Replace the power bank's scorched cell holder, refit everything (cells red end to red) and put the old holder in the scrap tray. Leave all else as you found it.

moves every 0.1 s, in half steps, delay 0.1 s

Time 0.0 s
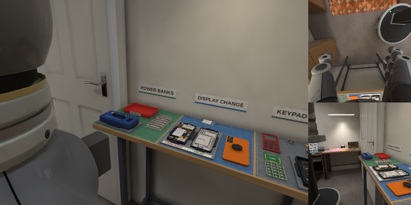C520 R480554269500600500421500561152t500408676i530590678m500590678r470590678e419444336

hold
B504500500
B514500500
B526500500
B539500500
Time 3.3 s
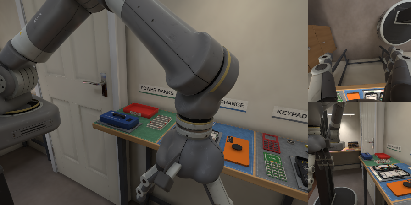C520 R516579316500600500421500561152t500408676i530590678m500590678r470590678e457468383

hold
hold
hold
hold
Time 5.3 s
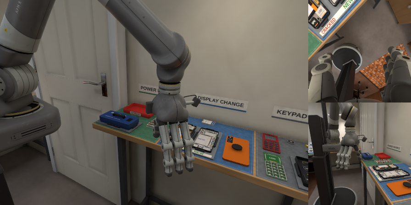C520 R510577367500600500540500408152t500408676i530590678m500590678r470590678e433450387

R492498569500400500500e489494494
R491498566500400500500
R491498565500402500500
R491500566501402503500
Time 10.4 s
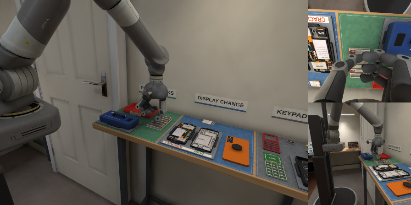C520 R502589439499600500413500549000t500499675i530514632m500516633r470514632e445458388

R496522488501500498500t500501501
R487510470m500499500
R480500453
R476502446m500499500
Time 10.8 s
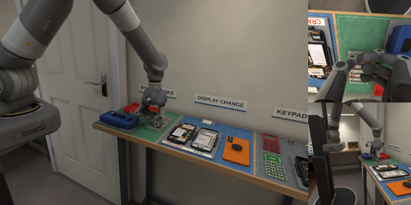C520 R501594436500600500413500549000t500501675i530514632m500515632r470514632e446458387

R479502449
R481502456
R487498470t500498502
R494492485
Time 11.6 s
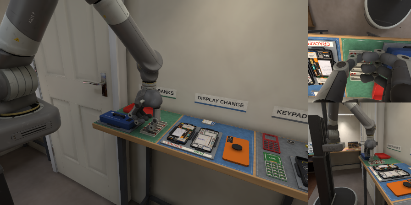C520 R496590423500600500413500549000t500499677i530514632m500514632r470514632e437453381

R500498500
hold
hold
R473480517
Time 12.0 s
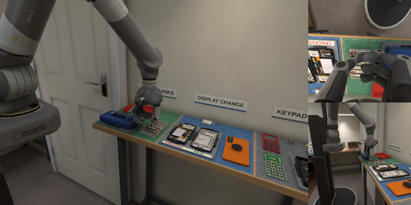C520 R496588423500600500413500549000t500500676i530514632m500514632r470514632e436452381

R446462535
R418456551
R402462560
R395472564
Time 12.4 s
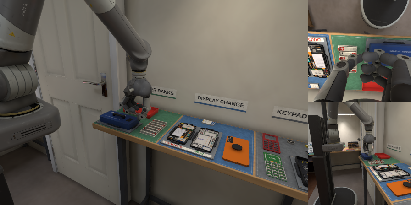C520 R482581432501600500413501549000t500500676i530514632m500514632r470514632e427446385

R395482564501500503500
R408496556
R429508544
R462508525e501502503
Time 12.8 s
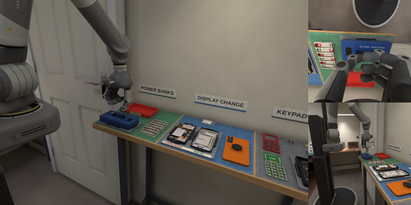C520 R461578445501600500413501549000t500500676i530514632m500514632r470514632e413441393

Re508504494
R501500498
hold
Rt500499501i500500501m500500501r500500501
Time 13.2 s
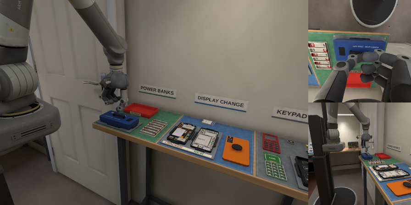C520 R458579447500600500413500549000t500500676i530514632m500514632r470514632e412441393

Rt500481506i500508514m500508514r500508514
Rt500442507i500538536m500538536r500538536
Rt500407494i500579535m500579535r500579535
Rt500403479i500590514m500590514r500590514
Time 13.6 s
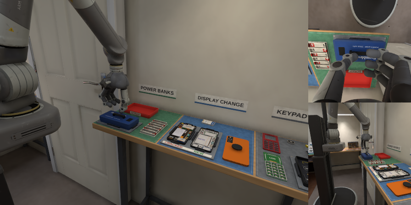C520 R458579447500600501413500549041t500470684i530534660m500534660r470534660e412441393

Rt500429475i500565494m500564494r500565494
Rt500458477i500529489m500529489r500529489
Rt500481486i500513492m500513492r500513492
Rt500492493
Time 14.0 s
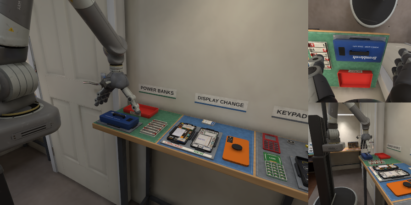C520 R458579447500600501413500549152t500385661i530613664m500612664r470613664e412441393

hold
hold
R500522500499498502500t500506506i500495503m500495503r500495503
R500542500t500507506i500494503m500494503r500494503
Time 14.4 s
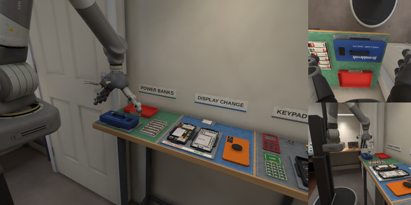C520 R458579447500600501413500549152t500380656i530618660m500618660r470618660e412441393

R502552501t500508506i500494503m500494503r500494503
R500550500i500495503m500495503r500495503
R498542499t500507505i500499501m500499501r500499501
R500532500t500501501i500498502m500498502r500498502
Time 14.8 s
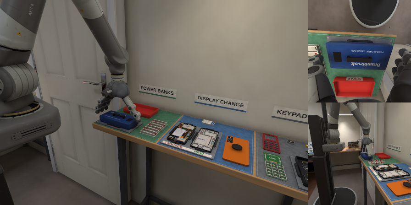C520 R458590447499600500412499548152t500388662i530611664m500611664r470611664e423445394

R500518500t500506504i500496502m500496503r500496502
R500506500t500498499i500498501m500499501r500498501
hold
Rm500501499
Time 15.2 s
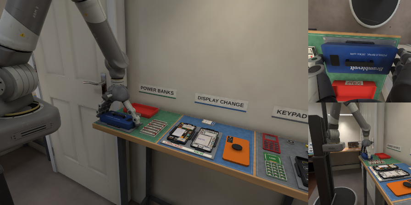C520 R458594447499600500412499548152t500391665i530608666m500609666r470608666e427447395

Rt500504503i500497503m500495504r500497503
Rt500506504i500496503m500494504r500496503
Rt500506505i500495504m500494505r500495504
Rt500505504i500495504m500494504r500495504
Rt500499499i500496503m500494503r500496503
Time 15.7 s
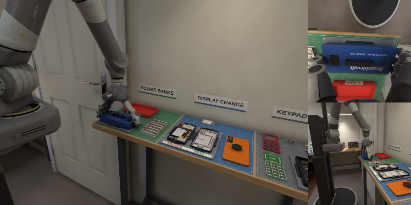C520 R458594447499600500412499548152t500393667i530605668m500604669r470605668e427447395

Ri500495504m500499501r500495504
Rt500510506i500497501m500496502r500497501
Rt500525513i500491504m500490505r500491504
Rt500538516i500485506m500482508r500485506
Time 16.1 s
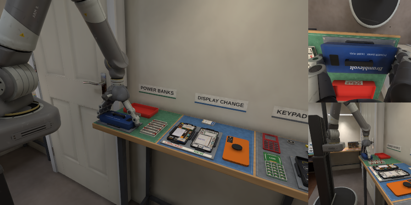C520 R458594447499600500412499548152t500393667i530603671m500603671r470602671e427447395

Rt500540514i500482507m500479508r500482507
Rt500539514i500481508
hold
R497502501
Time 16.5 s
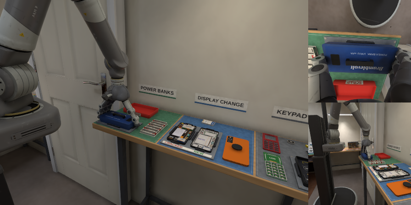C520 R459593447500600500412500548152t500397669i530602671m500602671r470601671e427446395

R497496501
R498488499
R498478499
R498470499
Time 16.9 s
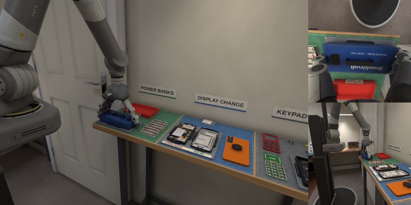C520 R458591447500600500412500548152t500397669i530602671m500601671r470601671e426446395

R500470500
R502472501
R500482500t500537513m500479509r500482508
hold
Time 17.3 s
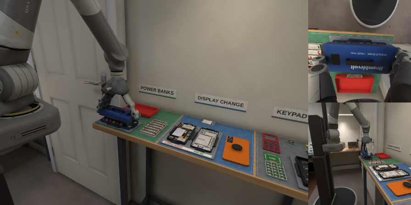C520 R458585447499600500412499548152t500397670i530602671m500601671r470601671e420443393

hold
hold
R527488507t500533512i500482507r500482507
R558478517t500528511i500485506m500481508r500485506
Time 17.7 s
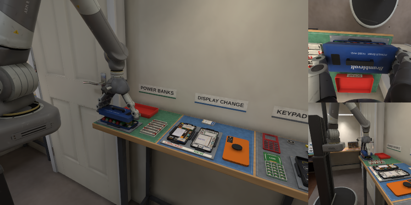C520 R459585447499600500412499548152t500398670i530602671m500602671r470602671e419443393

R587484524t500525510i500487506m500483507r500487506
R604492528t500523510i500489505m500485507r500489505
R612498531t500522510r500490505
R615502529t500520509i500490505m500486506
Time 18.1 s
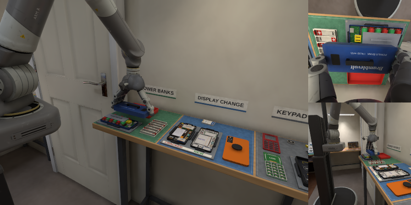C520 R479582453498600500412499548152t500397669i530602671m500602671r470602671e430448393

R612508531499500497500m500486506r500490505
R612510531t500519509i500491504m500487506r500491504
R612512531
R612514531t500518509
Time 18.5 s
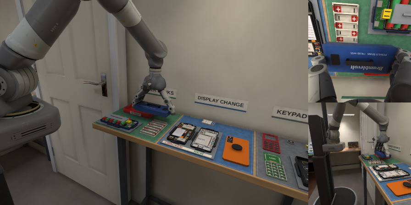C520 R504583459498600499412499548152t500396669i530602671m500602671r470602671e447460397

R610520530m500488506r500492504
R606526531i500492504
R587536524
R561542518
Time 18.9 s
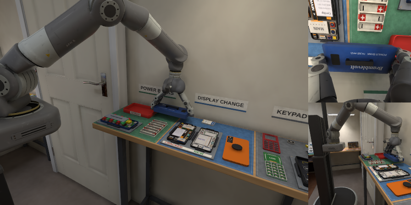C520 R528588465498600499412499548152t500396669i530602671m500602671r470602671e461476404

R531540508
R509534505
R499520502
Re502502494
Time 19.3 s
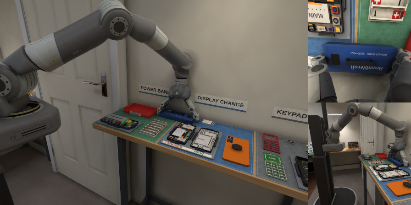C520 R534597466499600499412499548152t500396669i530602671m500602671r470602671e467486408

R498504499500500500500
Rt500517508
Rt500513506i500493503m500490504r500494503
Rt500504502i500498501m500497501r500498501
Rt500499499i500501499m500501499r500501499
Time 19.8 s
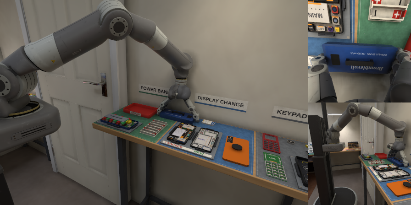C520 R534597466499600500412500548152t500396669i530602671m500602671r470602671e467486408

Rt500498499i500502499m500503499r500502499
Rt500497498i500503497m500503498r500503497
Rt500496497i500504496m500504497r500504496
Rt500493494i500508494m500506494r500507494
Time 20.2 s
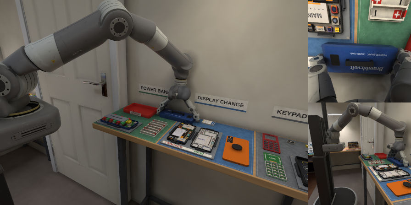C520 R534597466499600500412500548152t500393667i530604669m500605669r470604669e467486407

Rt500494495i500505496m500505495r500505496
Rt500497497i500503498m500503497r500503498
hold
hold
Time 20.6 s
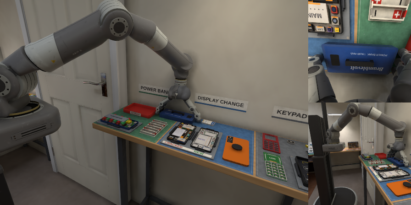C520 R534597466499600499412500548152t500387662i530610664m500610664r470610664e467486408

R500498500
hold
R500498500
R500492500
R500470500
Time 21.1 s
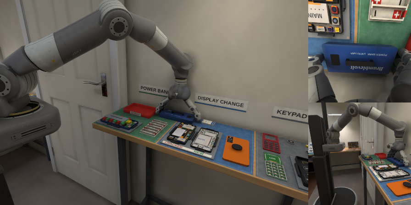C520 R534597466499600499412500548152t500388662i530610664m500610664r470610664e467486407

R500448500
R500436500
R500438500
R498464499
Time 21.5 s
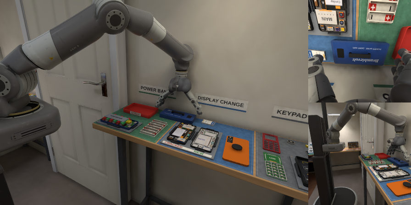C520 R534585466500600500412500548152t500387662i530610664m500610664r470610664e464481407

hold
R500502500
hold
hold
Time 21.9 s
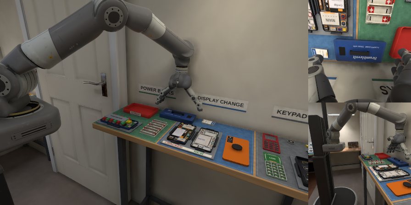C520 R534582466499600499412500548152t500387662i530610664m500610664r470610664e463480407

Rt500503503i500502500m500497503r500503499
Rt500509507i500507497m500491507r500502500
Rt500516511i500507497m500485511r500510496
Rt500517511i500510495m500483511r500512494
Rt500513509i500505498
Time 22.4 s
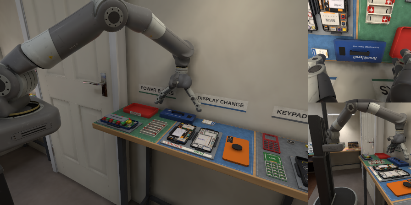C520 R534582466499600499412500548152t500394667i530617662m500603670r470615663e463480407

Rt500508505r500504497
Ri500502498
hold
R498498499t500505500m500495500
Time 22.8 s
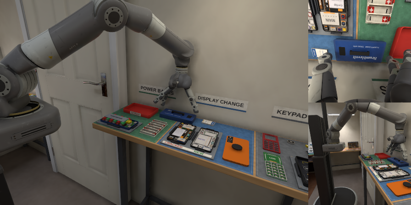C520 R534582466499600499412500548152t500407676i530622659m500591678r470625657e463480407

R494492498500506500500t500512500m500487500
R486486498500512500500t500512500m500488500
R473486493500518500500t500510500m500488500
R461488491502522501500t500508499m500488500
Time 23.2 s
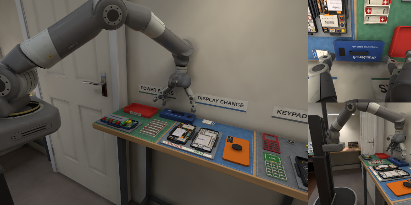C520 R532581466499600500415500552139t500417676i530624657m500579678r470625657e462478406

R451492488502524501500t500507499m500488500
R447494487502526501500t500506499m500488500
R446496486502528501500t500507500m500488500
R446498486502530501500t500508500m500488500e471464480
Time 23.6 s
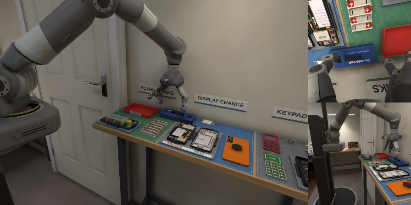C520 R522579464500600501426499567116t500426676i530625657m500565678r470625657e456469403

R446498486502530501500t500509500m500488500
R445500488504530501500t500509500m500488499
R445500488504530501500t500509500m500488494
R445500488501530503500t500509500m500488489
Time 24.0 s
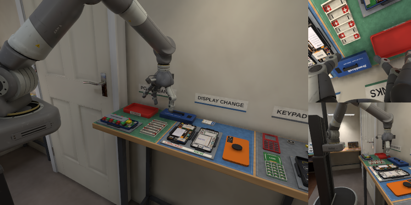C520 R510579461500600503444498583093t500435676i530625657m500551678r470625657e448461399

R447502487501530503500t500510500m500487484
R447504489504530501500t500510500m500489488
R446504486504530501500t500510499m500490493
R446504486501530503500t500511493m500490498
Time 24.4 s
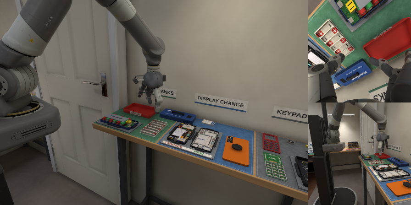C520 R498579459501600505465496594066t500445676i530625657m500534662r470625657e440454398

R445504488501532503500t500512488m500488499
R447504489502532501500t500512484m500495500
R446506486502530501500t500512488m500495500
R446508486501530503500t500509493m500497500
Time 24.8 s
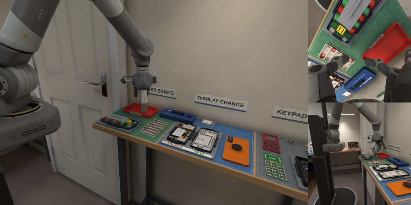C520 R486580456502600506489494599039t500460665i530625657m500522660r470625657e431448398

R447508487501530503500t500507497
R447506489502528501500t500506500
R445508488502528501500t500505500
R446510486504528501500t500507500
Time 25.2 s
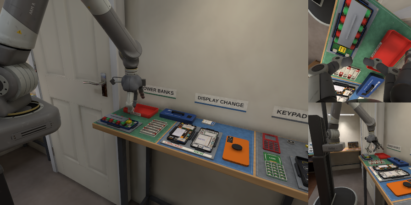C520 R474582453502600507512492599026t500470657i530625657m500520660r470625657e422444399

R447512487504528501500
R449512487501528503500t500505500
R453514491501526503500t500499500m500499500
R459516491502522501500t500503498i500497503m500492497r500497502
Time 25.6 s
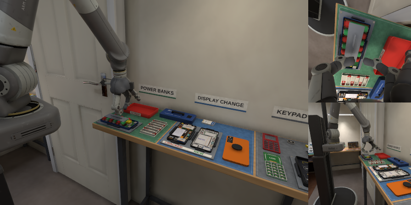C520 R462584451504600509534490594020t500476658i530625657m500519660r470625657e413441399

R471518492500518500500t500502500i500500501m500499500r500499500
R480516496500514500500t500505498i500498502m500494497r500498502
R492510499t500502501i500501499m500504501r500502498
hold
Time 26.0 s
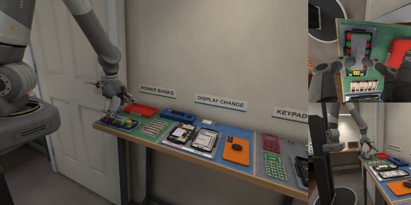C520 R455588449505599509547490588014t500478657i530624658m500516659r470623658e411440400

Ri500505496
Rm500502501
R500502500i500503497
R500512500
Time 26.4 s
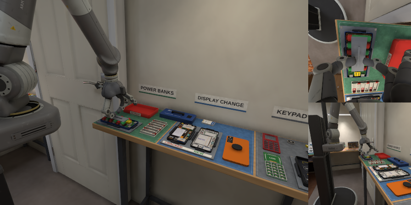C520 R455589449505599509548490587016t500479658i530624657m500519660r470624657e411440400

R500522500
R500516500499502502500
hold
hold
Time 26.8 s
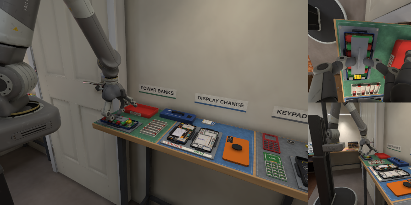C520 R455592449504600509548490587016t500479657i530625657m500519660r470624657e414442401

Rt500504500m500496500
Rm500495500
Rt500504500
Rt500503500m500495500
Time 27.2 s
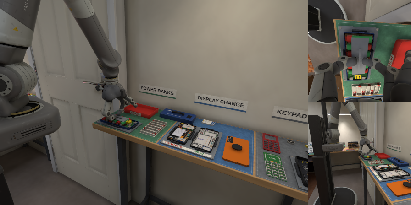C520 R455592449504600509548490587010t500482657i530625657m500515660r470624657e414442402

Rt500503500m500495500
Rt500503500m500495500
Rt500503500m500495500
Rt500504500m500496500
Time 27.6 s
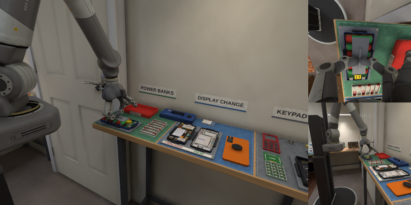C520 R455592449504600509548490587001t500486657i530625657m500510660r470624657e414442401

Rt500504500m500501500
Rt500501500m500501500
Rt500502498i500498502m500494497r500499501
Rt500504497i500493506m500488494r500496504
Rt500506496m500487493r500494505
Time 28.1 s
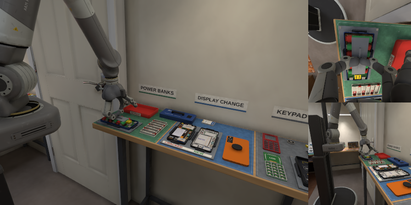C520 R455592449504600509548490587000t500488658i530625657m500509660r470624657e414442402

Ri500492506r500492506
Rt500508495i500492506m500486492r500492506
Ri500492506r500492506
Ri500492505m500485491r500492505
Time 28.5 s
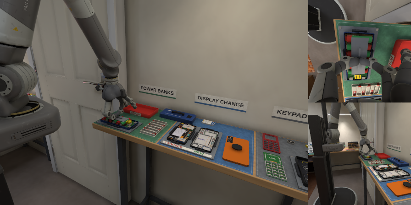C520 R455592449504600509548490587000t500487658i530616664m500508660r470616663e414442401

Ri500492505r500492505
Ri500492505r500492505
Ri500492505r500493504
Ri500492505r500493504
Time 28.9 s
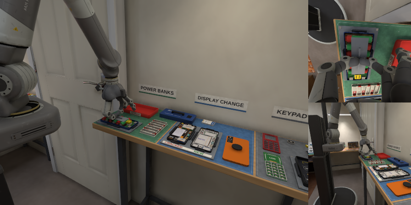C520 R455592449504600509548490587000t500487658i530606671m500508660r470607669e414442402

R500496500i500493503r500493504
R500490500
R500484500r500494503
R500484500t500509494i500498501
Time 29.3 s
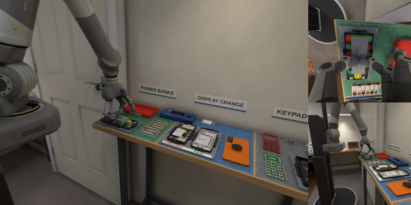C520 R455591449504600509548490587000t500487658i530597675m500508660r470599674e413441401

R500490500
hold
hold
Ri500508496r500506497
Ri500509495r500509495
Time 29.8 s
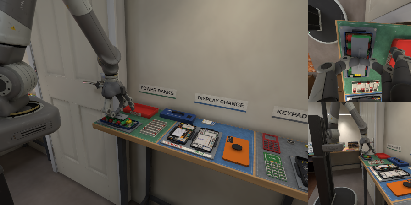C520 R455588449504600509548490587000t500487658i530595676m500508660r470595676e411441400

Ri500509495r500509495
Ri500509495r500509495
Ri500509495r500509495
Ri500509494r500509495
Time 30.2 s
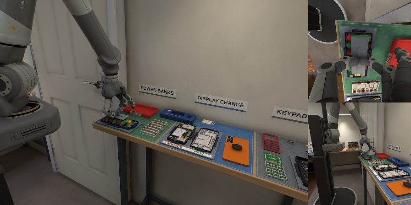C520 R455588449504600509548490587000t500487658i530605671m500508660r470605671e411441400

Ri500508494r500509494
Ri500508494r500508494
hold
hold
